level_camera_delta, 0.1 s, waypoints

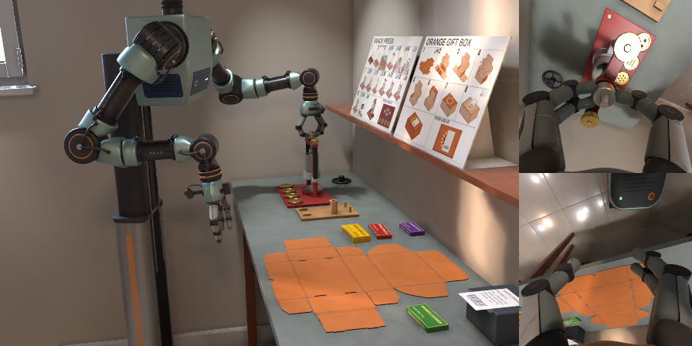R -123 518 1386, 14 99 -2, 13 0 99, 74, tips 0 -46 145, 12 45 147, -12 45 147. L 189 403 2091, 0 100 0, -88 0 -48, 22, tips 0 20 129, 12 -19 131, -12 -19 131. Base. Camera 645, -1 25 97, 100 4 0

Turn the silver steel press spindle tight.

R500499500500501500501t500500500i500500500m500500500 L499500501499556501486t500491496i500507497m500508496 B500500500
